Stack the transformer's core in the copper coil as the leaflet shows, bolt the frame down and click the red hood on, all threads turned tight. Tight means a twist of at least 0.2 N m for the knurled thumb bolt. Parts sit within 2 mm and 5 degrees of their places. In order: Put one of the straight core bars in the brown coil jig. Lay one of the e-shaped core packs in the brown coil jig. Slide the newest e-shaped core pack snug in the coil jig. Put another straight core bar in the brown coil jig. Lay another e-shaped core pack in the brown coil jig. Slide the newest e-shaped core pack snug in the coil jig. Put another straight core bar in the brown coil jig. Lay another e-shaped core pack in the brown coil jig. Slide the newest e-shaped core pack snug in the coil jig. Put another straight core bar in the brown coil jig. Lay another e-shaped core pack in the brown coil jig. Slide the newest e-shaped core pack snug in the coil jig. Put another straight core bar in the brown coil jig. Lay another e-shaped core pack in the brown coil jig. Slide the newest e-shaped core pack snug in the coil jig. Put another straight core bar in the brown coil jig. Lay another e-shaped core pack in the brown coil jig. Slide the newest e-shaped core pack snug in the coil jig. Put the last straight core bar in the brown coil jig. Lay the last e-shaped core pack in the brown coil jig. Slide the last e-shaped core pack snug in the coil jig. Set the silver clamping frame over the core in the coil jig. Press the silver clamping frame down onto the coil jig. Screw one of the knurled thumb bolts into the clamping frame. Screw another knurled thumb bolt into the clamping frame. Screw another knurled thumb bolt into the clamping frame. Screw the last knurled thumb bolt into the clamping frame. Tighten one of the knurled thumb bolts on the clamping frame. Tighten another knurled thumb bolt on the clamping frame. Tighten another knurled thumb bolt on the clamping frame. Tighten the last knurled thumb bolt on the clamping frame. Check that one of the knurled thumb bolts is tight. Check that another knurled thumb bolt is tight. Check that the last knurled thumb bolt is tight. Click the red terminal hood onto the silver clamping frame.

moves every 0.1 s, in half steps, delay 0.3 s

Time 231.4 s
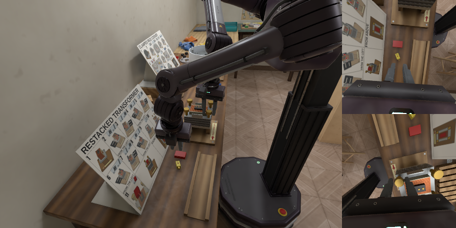C534 R535618425500600500405500530033e541503486 L499621377507596525597500475020e558516339

R502498502500394500500e500502498
R502498502500392500500e500502498
R504498501500392500500
R502498500500394500500
R502500500500418500500
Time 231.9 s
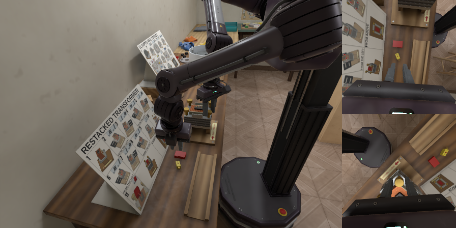C534 R535618425500600500424500435033e541503485 L499621377507597525597500475020e558516339

R502498502500462500500
hold
R502498502498500500500
hold
R502500502500500500500
